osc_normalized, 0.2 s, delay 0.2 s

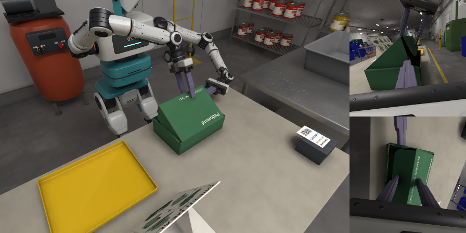R 511 75 164, 45 1 -89, 89 1 45, 56. L 501 187 98, 19 -98 2, -98 -19 -1, 0. Base. Camera 1111 -498 734, -59 48 -65, 63 78 1

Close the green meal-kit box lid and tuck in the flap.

[0.002, -0.003, -0.004, 0.000, 0.000, 0.000, 0.13, 0.000, 0.000, 0.000, 0.000, 0.000, 0.000, 1.00, 0.000, 0.000, 0.000]
